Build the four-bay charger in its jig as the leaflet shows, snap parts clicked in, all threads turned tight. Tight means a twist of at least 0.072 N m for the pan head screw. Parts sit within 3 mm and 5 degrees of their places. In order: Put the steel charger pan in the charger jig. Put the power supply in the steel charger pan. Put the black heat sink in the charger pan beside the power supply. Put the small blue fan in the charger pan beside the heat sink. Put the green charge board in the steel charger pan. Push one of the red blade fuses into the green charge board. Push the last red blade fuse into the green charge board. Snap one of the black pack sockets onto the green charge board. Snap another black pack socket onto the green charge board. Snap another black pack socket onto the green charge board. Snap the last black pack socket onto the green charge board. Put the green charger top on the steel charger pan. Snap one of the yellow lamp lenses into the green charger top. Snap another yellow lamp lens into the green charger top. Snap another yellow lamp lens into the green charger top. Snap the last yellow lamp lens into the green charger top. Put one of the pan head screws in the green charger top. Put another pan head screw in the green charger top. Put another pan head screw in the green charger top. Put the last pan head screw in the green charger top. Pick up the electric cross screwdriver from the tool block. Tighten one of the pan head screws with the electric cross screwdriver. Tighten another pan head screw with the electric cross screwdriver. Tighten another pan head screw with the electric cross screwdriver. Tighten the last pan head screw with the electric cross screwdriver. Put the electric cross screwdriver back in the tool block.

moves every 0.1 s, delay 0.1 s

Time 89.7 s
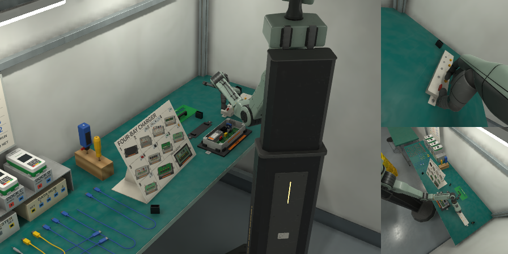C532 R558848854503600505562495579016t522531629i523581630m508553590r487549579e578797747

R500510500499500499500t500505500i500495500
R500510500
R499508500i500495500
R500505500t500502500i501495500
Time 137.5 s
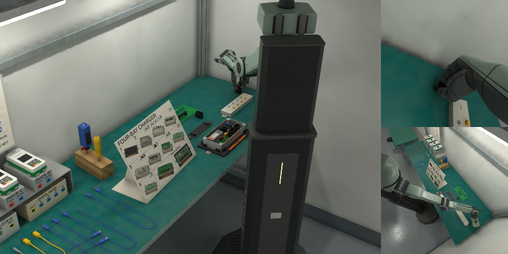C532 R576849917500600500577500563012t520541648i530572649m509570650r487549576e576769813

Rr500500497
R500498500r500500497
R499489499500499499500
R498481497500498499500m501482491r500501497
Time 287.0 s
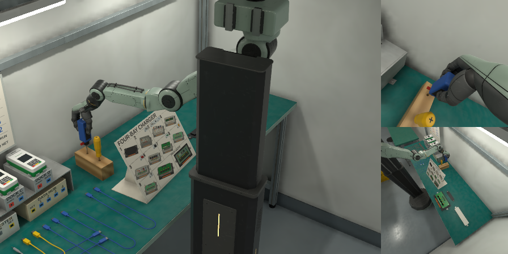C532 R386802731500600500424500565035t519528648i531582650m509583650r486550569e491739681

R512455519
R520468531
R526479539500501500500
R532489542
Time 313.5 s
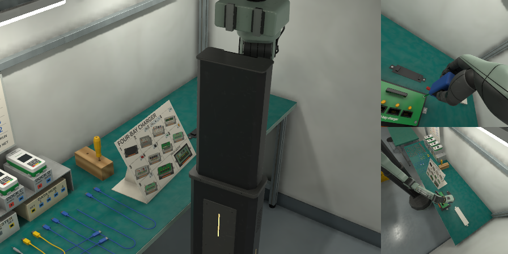C532 R555802819501600502431499572035t518528649i531582650m508583649r486552567e570751715

R500509499
hold
hold
R500510499
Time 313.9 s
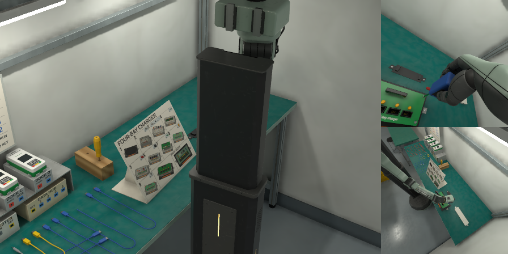C532 R555802819501600502431499572035t518528649i531582650m508583649r486552567e570751715

hold
hold
hold
R500510499499501500500
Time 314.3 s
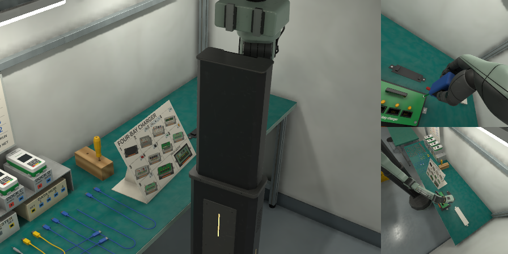C532 R555802819501600502431499572035t518528649i531582650m508583649r486552567e570751715

hold
hold
Rt506541485m500480492
hold
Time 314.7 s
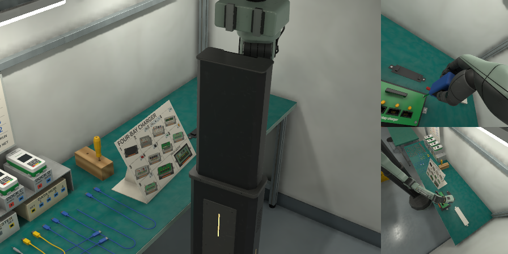C532 R555802820501600502432499573035t518528649i532581650m508583649r486552567e570751715

R500510498
hold
hold
R499510499
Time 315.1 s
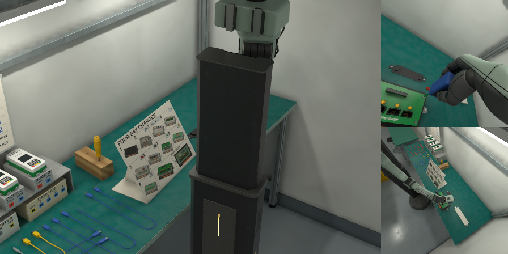C532 R555802819501600502432499573035t518528649i532581650m509583649r486552567e570751715

hold
R500510499499501500500
hold
Rt507541485
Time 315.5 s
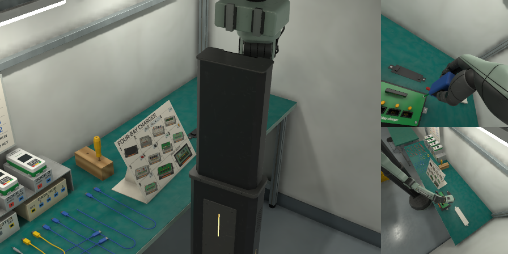C532 R555803820501600502432499574035t518528649i532581650m509583649r486552567e570751715

hold
hold
hold
hold
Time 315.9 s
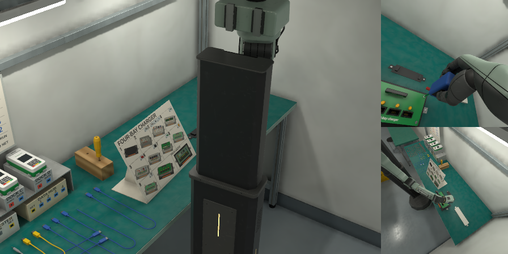C532 R555803819501600502432499573035t517528649i532581650m510584649r486552567e570751715

hold
Rt512541485i496481494m497479492
R500500502500500500500
Rt518542485
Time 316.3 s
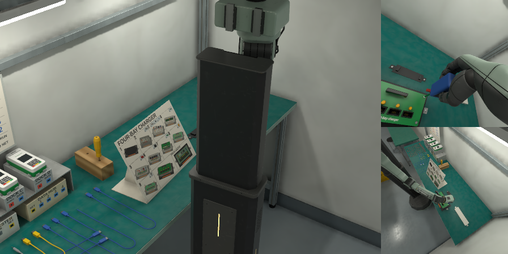C532 R555803819501600502431499572035t511528648i532579649m510585649r486552567e570751715

hold
Rt520543485
hold
Rt521543484m497478491
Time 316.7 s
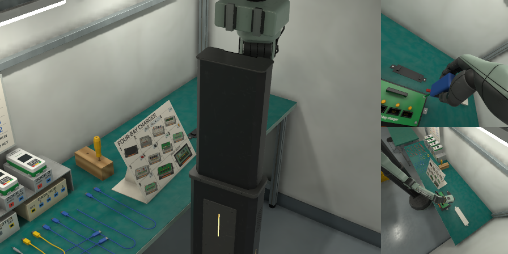C532 R555803819500600502430499571035t511528648i531579649m510585649r486552567e570751715

R501500501500497500500
R501498500500489500500t522543484
R500498500500485500500
R500498500500484500500
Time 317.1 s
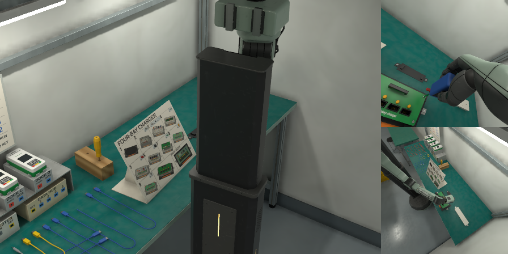C532 R555803820500600501419499559035t518527649i531581650m508583649r486552567e572747720

R500497499501484500500
R499497499501483500500i497479493m499481492
R499496499500483500500t509543484i497478493m499482493
R500495500500483500500
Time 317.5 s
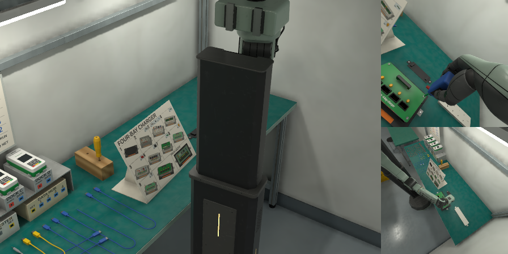C532 R555803819500600502406500534035t528528649i530583650m507580649r486552567e574738728

R499487500500488501500t502542485m500485494
R498477499
R487476495t498541485i498476493m500486494
R471478491500502500500
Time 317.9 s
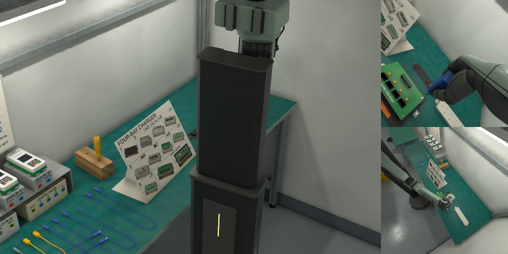C532 R553795819499600502403499524034t529528649i529583650m507579649r486552567e573735730

R459485488500504500500t497541485
R453494486499504500500
R451499485499504500500t497541485
R451499484500504500500
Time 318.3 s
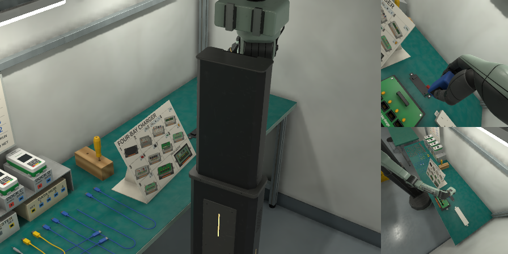C532 R533791813500600502404499530035t526528649i529583650m507581649r486552567e563744722

R452499483500504500500
R452499482500504501500t499541485
R452499481500504501500
R452499481500504500500t498541485i499477493m500483493
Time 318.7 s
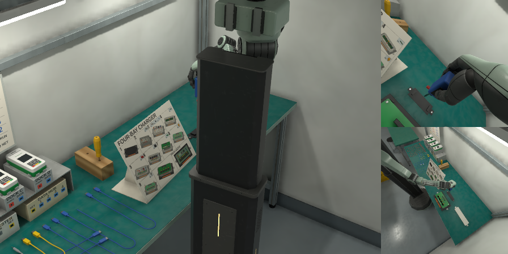C532 R512791805500600502407499536035t523528649i529583650m507582649r486552567e554751714

R452499481500503500500
R452499480500503501500
R453499480500504501500
R453499479500504500500
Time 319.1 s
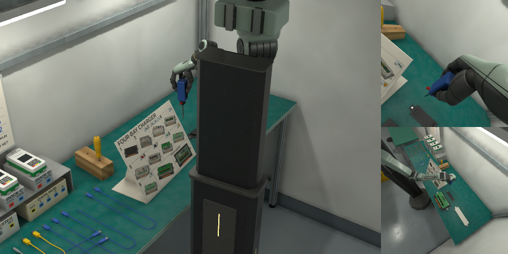C532 R490792796500600502409499541035t520528649i530583650m508583650r486552567e545755708

R453498478500504500500
R453499478500504501500
R454499477500504501500
R455498477500504500500
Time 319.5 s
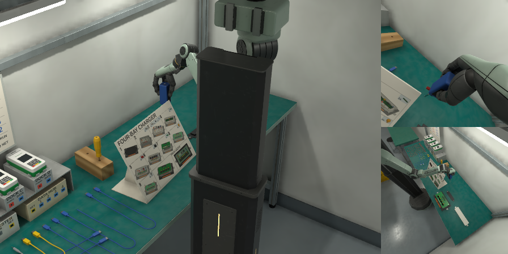C532 R469792786500600501412500547035t520528649i531582650m508583650r486552567e536757702

R455498476500503500500
R455498475500503501500
R455499475500504501500
R456499475501504500500
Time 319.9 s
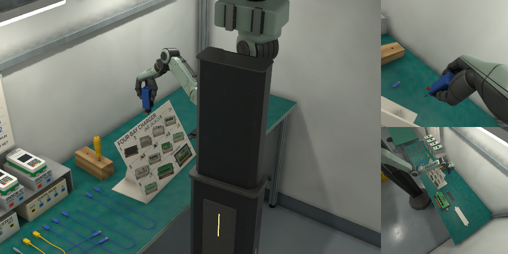C532 R449792775500600501415500552035t519528649i531582650m508583650r486552567e527756697

R456498474501504500500
R456498473500504501500
R457498472500504501500
R457498472500504500500
